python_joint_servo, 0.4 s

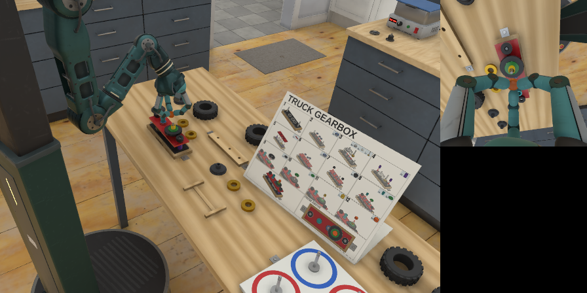R joints 4 -6 138 -33 -105 -141, 330 -76 126, 0 0 -100, -50 87 1, 14, tips 0 -16 137, 13 8 136, -12 7 136. Torso joints 716. Base. Camera -377 -851 836, 61 48 -63, 65 -76 5
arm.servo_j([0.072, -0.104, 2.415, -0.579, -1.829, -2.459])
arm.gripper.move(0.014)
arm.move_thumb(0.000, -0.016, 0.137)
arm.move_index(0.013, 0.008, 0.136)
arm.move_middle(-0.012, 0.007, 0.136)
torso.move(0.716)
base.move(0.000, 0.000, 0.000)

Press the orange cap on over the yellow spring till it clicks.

arm.servo_j([0.113, -0.103, 2.416, -0.567, -1.818, -2.477])
arm.gripper.move(0.000)
arm.move_thumb(0.000, -0.008, 0.131)
arm.move_index(0.005, 0.001, 0.129)
arm.move_middle(-0.007, 0.001, 0.133)
